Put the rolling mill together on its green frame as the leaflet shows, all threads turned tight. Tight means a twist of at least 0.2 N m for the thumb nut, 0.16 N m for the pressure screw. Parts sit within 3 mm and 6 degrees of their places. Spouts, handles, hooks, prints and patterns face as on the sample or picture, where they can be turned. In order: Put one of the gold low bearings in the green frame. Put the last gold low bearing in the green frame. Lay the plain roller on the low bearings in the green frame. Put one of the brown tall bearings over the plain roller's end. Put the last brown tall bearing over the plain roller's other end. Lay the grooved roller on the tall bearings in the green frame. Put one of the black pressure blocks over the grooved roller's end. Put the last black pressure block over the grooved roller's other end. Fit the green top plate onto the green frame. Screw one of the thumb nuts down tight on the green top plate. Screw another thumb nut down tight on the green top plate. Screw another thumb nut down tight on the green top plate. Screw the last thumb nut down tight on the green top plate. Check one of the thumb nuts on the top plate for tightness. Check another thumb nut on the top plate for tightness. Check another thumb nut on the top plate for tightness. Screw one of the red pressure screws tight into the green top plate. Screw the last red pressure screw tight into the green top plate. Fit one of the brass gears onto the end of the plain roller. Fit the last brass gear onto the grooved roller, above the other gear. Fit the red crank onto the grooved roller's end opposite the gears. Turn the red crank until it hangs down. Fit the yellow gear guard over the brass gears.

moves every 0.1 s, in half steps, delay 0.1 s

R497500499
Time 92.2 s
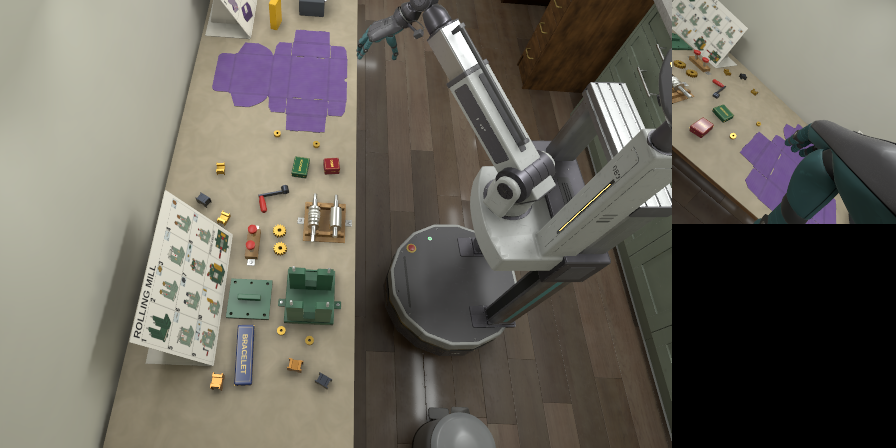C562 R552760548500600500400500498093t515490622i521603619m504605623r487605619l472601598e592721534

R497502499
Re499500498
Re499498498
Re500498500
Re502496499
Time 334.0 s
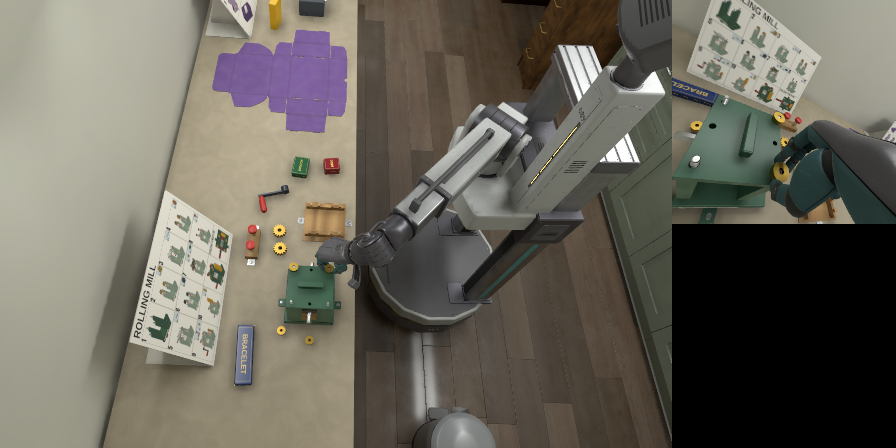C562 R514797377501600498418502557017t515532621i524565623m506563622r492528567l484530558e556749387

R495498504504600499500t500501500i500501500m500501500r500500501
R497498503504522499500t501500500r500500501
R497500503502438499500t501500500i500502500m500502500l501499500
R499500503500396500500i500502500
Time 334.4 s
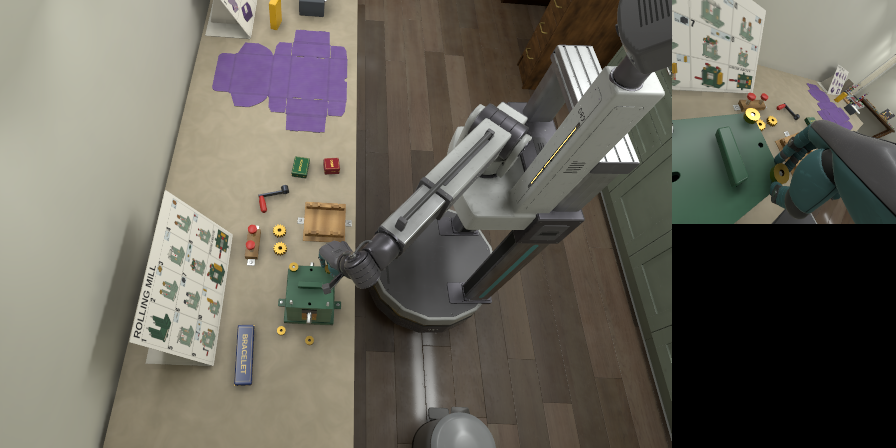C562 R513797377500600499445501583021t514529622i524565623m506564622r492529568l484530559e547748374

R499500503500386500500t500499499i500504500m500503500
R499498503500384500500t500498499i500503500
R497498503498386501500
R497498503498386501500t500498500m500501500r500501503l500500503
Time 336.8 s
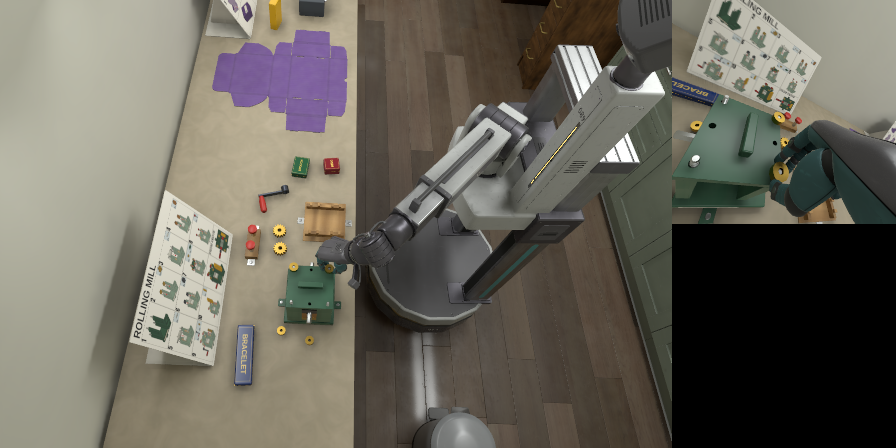C562 R514797377501600498417502556017t515531622i524564623m506562622r492529567l483531557e556749387

R496500501504602499500t500501500i500501500m500501500r500500502
R496500501504524499500t501500500
R494500502502438499500t501500500i500502500m500502500
R497498503500396500500i500502500
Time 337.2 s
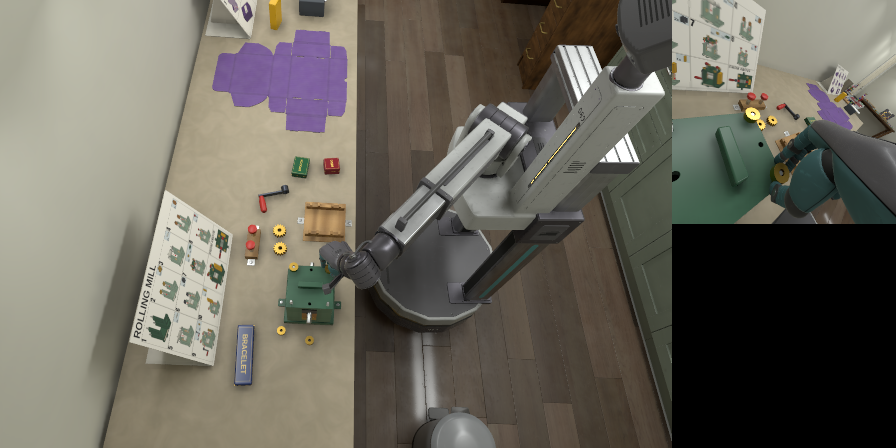C562 R513797377500600499445501584021t514529622i524565623m506564622r492529569l483530559e547749374

R499498503500386500500t500498499i500504499m500503500
R499500503500384500500t500497499i500504500m500503500
R499500503498386501500
R498498501498386501500t500498500i500501500m500502500r500501503l500500502
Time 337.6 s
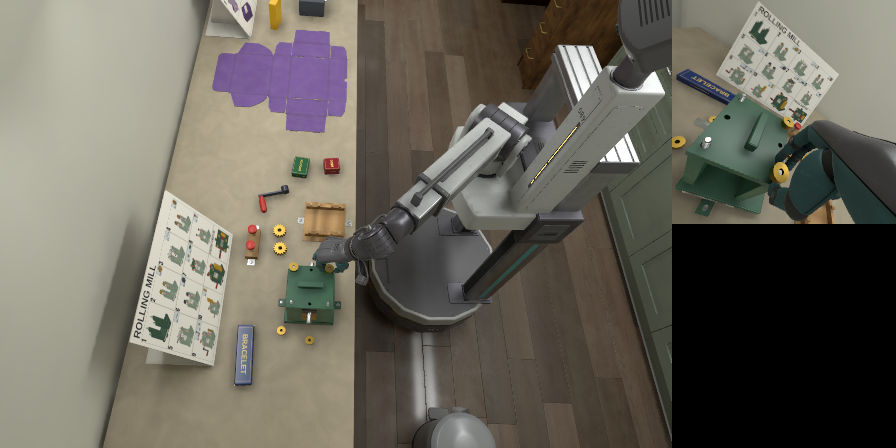C562 R514797377502600500401502517027t515526621i524569623m506567622r492529569l483530559e558749391

R496498501498386501500m500502501l500501505
R497498503498386501500r500501503l500500505
R495498504496386501500r500502506l499501507
R494498502496386501500m500501500r500501504
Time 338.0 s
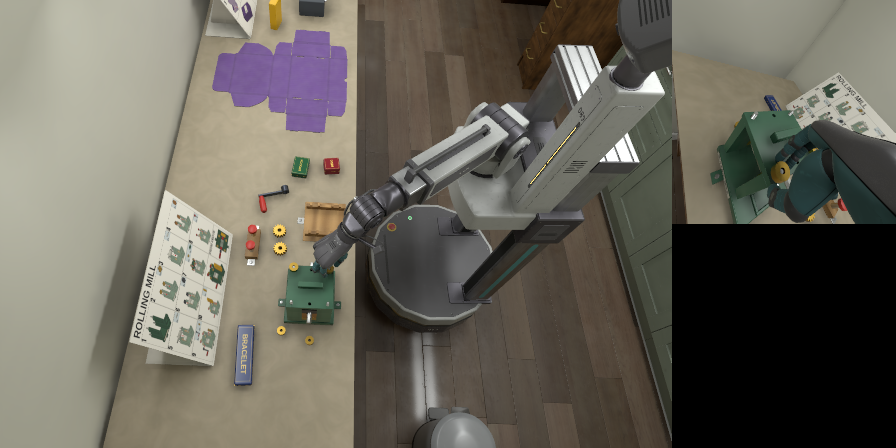C562 R514797378501600502421502439029t515525621i524570623m506569623r492530573l483531563e554749409

R494498502497386499500t500501501i500498500m501498500r500501504l499502507
R496498501497384499500t500504501i500494500m501495500
R496498501497392499500m500495500l500501503
R496498501497430499500t500506500i500495500m500495500
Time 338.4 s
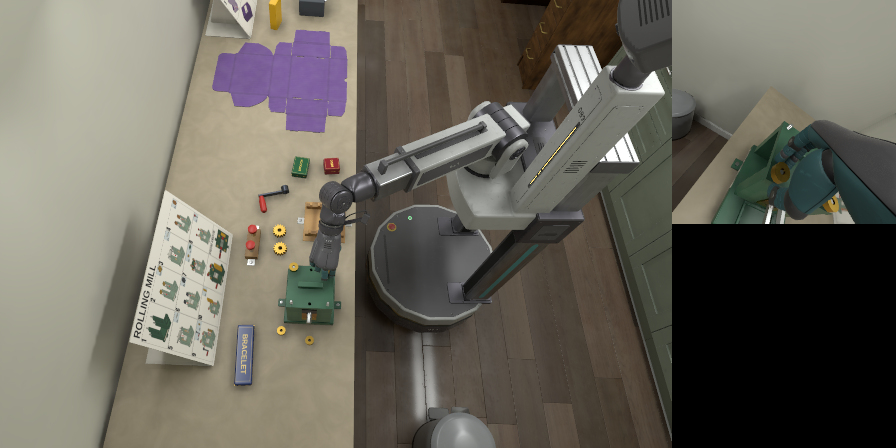C562 R514797378499600502492502400024t515527622i524567623m507567623r492531578l482532570e537749416

Rt500502499m500499499
R499498503t501506498i499496499m500497499r500500498l501500499
Rt501510496i498494498m500494497r500499496l501499496
R499498503499508498500t501508497i499495499m500495498l502499496
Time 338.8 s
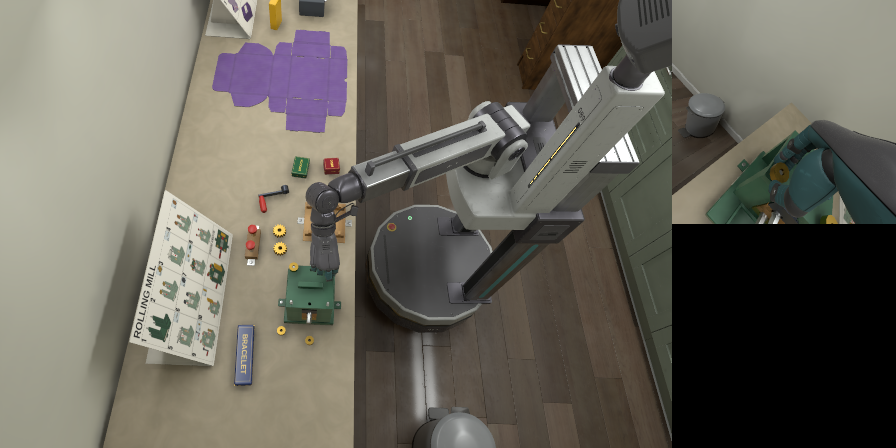C562 R513797377499600501513501401019t515531622i524564623m506566623r492531577l482532570e529749415

R499498503499546498500i499495499r500499496l502499496
R499498503502588499500r500499496l502500496
R499498503500608500500r500499496l501499496
R499498503500614500500t501508498i499494499m499494498r500499496l501499496
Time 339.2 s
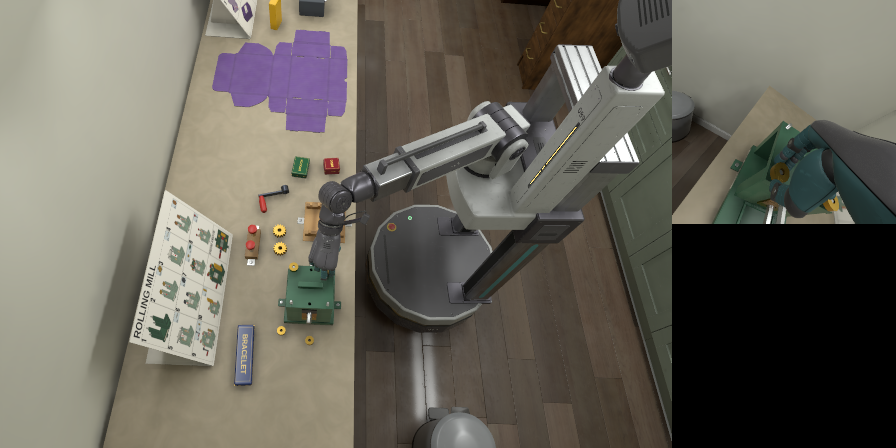C562 R513797377501600502471502404018t515531621i524564623m507565623r492530573l483531564e537749417

R499498503500614500500t501509498i499493499r500499496l501499496
R499498503501614502500t501510497m500493498r500499496
R499500503501614502500i498492498r500499496l500500498
R498500501501614502500r500499496
